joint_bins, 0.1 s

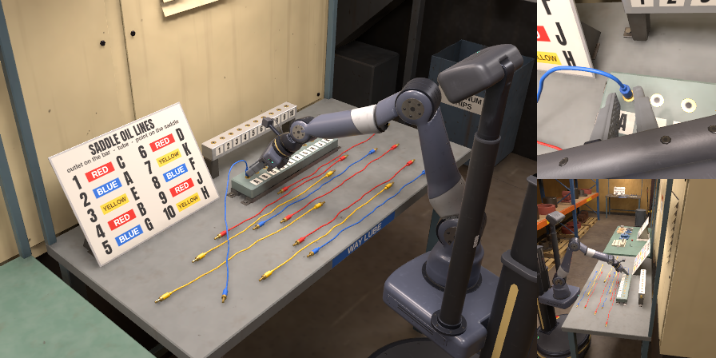R joints -27 30 81 16 25 -21, 596 304 941, 57 42 -71, 59 -80 0, 19. Torso joints 368. Base. Camera -729 1205 1937, 68 -49 -54, -59 -81 0

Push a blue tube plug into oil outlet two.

121 120 130 106 138 158 59 128 128 128 128
